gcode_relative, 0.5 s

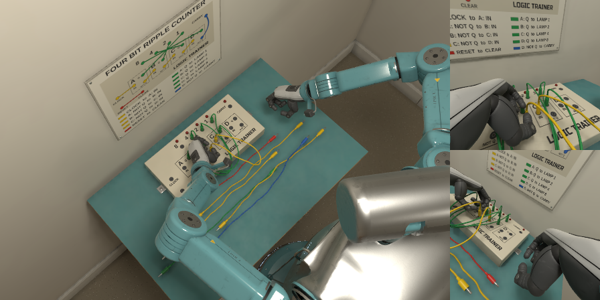R 504 -227 113, -6 26 -96, 98 17 -1, 4, tips 17 33 107, 18 61 108, 7 43 74. L 577 6 79, 6 -63 -77, -100 -2 -6, 5, tips 17 -32 106, 18 -62 107, 6 -44 75. Base. Camera 151 345 1387, 27 -26 -93, -69 -73 0

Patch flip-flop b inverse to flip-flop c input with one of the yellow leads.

T1 G91 G1 X-87.0 Y-14.6 Z-17.8 A-12.5 B-2.9 C-3.2 S4.4
T2 G91 G1 X-0.7 Y1.3 Z-0.5 A12.8 B1.3 C-14.9 S6.2
